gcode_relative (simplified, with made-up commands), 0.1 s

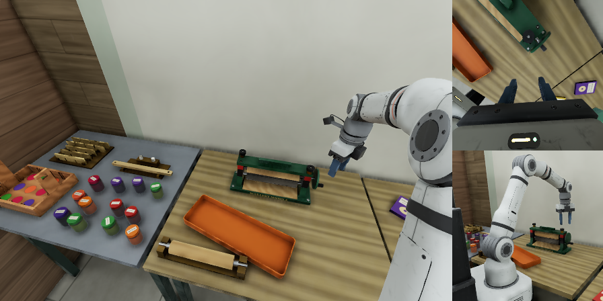R 605 75 245, -1 -1 -100, 88 -48 -1, 46. Camera 0 188 728, 69 34 -63, 44 -90 0

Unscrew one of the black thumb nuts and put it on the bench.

G91 G1 X11.4 Y19.9 Z-3.2 A0.0 B0.0 C-8.4 S45.7
